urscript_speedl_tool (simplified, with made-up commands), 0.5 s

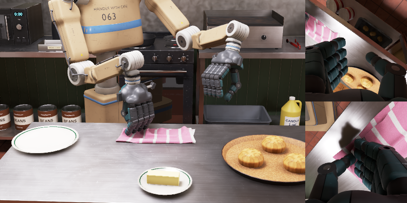R -76 662 1554, 3 100 -3, 67 -4 -74, 0, tips 0 -14 181, 43 6 184, 14 6 184, -14 6 184, -43 6 184. L 277 559 1654, -27 91 -33, 83 39 40, 50, tips 0 40 180, 43 -36 183, 14 -36 183, -14 -36 183, -43 -36 183. Camera 1592, 0 34 94, 100 1 0

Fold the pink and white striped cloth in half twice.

right: speedl(in_tool([0.000, -0.014, -0.005, 0.01, 0.00, 0.00]), a=5)
right: rq_move(186)
right: set_thumb([0.000, -0.070, 0.013])
right: set_index([0.000, 0.056, 0.004])
right: set_middle([0.000, 0.054, 0.002])
right: set_ring([0.000, 0.054, 0.002])
right: set_little([0.000, 0.056, 0.005])
left: speedl(in_tool([0.000, 0.000, 0.000, 0.00, 0.00, 0.00]), a=5)
left: rq_move(174)
left: set_thumb([0.000, 0.000, 0.000])
left: set_index([0.000, 0.000, 0.000])
left: set_middle([0.000, 0.000, 0.000])
left: set_ring([0.000, 0.000, 0.000])
left: set_little([0.000, 0.000, 0.000])
